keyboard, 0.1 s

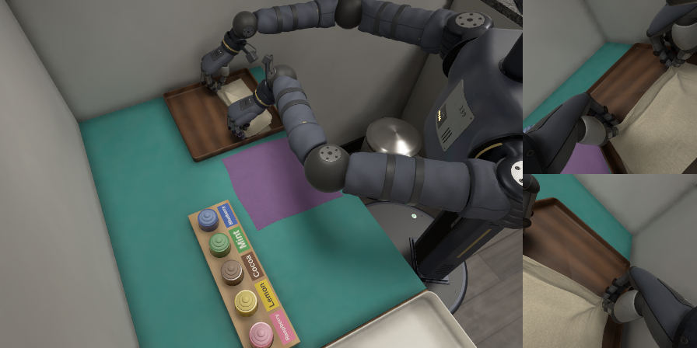R -140 805 904, -3 100 8, -93 0 -38, 0, tips 16 40 123, 22 53 125, 4 56 124, -13 50 121, -27 52 109. L -54 805 731, -2 100 8, 99 0 17, 0, tips 16 -39 125, 23 -52 126, 4 -52 126, -12 -47 122, -28 -49 109. Base. Camera 837, 0 82 57, 100 0 0

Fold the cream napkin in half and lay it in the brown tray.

R> a1 f1 L> a1 f1
